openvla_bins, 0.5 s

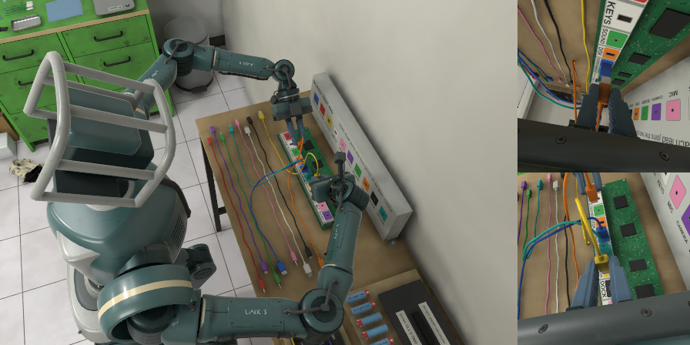R 168 19 1215, -25 -20 95, 94 -27 19, 15. L 119 -95 1295, 24 96 16, 94 -27 19, 15. Base. Camera 1112, 0 -57 -82

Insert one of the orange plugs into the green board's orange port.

128 131 147 150 122 132 0 134 143 139 106 136 123 0 128 128 128
